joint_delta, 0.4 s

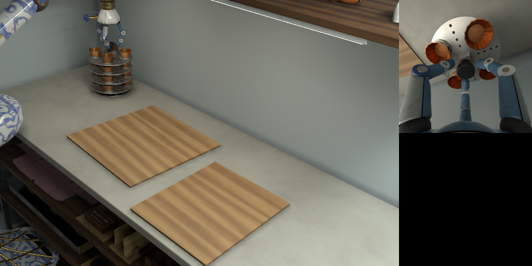R joints -6 54 0 42 0 84 -30, 676 62 212, 0 0 -100, 81 59 0, 46, tips 0 -31 146, 26 15 146, -27 15 146. Torso joints 572. Base. Camera -442 -1551 917, 62 60 -50, 71 -71 4

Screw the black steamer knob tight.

R526502572500441501001501t500501500i500500500m500500500 B500500500
